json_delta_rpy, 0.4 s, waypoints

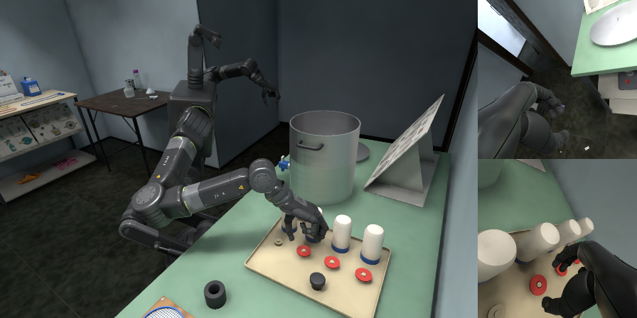R 363 -567 71, -1 -14 -99, 100 -6 0, 50, tips 15 14 125, 24 79 125, 7 80 125, -10 41 66, -22 39 60. L 384 331 161, 0 0 -100, -100 0 0, 26, tips 15 -26 124, 24 -67 125, 6 -67 125, -10 -41 66, -21 -39 60. Base. Camera 220 -1144 641, -2 88 -48, 100 -2 -8

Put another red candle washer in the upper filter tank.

{"right": {"position": {"x": -0.4, "y": -0.3, "z": -26.1}, "rotation": {"roll": 0.0, "pitch": 0.0, "yaw": 0.5}, "thumb": {"thumb_x": 0.2, "thumb_y": 0.1, "thumb_z": 0.0}, "index": {"index_x": 0.0, "index_y": -0.2, "index_z": 0.0}, "middle": {"middle_x": 0.0, "middle_y": 0.0, "middle_z": 0.2}, "ring": {"ring_x": 0.0, "ring_y": 0.1, "ring_z": -0.2}, "little": {"little_x": 0.2, "little_y": -0.1, "little_z": 0.0}}, "left": {"position": {"x": 0.0, "y": -0.1, "z": 0.1}, "thumb": {"thumb_x": 0.0, "thumb_y": 0.2, "thumb_z": 0.0}, "index": {"index_x": 0.4, "index_y": -0.7, "index_z": -0.3}, "middle": {"middle_x": 0.0, "middle_y": -0.1, "middle_z": 0.0}, "ring": {"ring_x": 0.0, "ring_y": -0.1, "ring_z": 0.0}, "little": {"little_x": -0.2, "little_y": -0.4, "little_z": -0.4}}}
